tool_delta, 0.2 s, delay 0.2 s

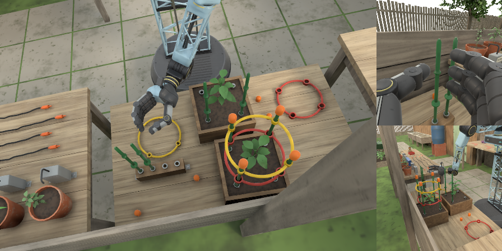R -238 807 383, -42 0 -91, -91 0 42, 29, tips 0 -27 176, 30 25 178, 0 25 178, -30 25 178. Base. Camera 1158, -10 90 42, 99 11 0

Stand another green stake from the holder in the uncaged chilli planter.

R492496513501499500501t500500500i500500500m500500500r500500500 B500500500
